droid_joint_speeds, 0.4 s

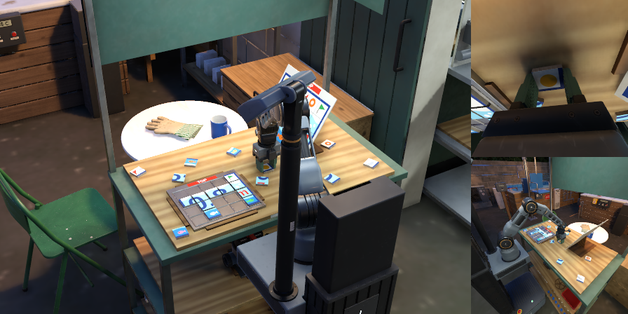R joints 15 37 97 0 46 -14, 526 -125 36, -1 0 -100, -2 -100 0, 45. Torso joints 493. Base. Camera -1122 898 1419, 72 -39 -57, -48 -88 -1

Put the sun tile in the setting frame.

[-0.01, -0.13, -0.01, 0.00, 0.14, -0.03, 0.62, 0.000, 0.000, 0.000, 0.000]
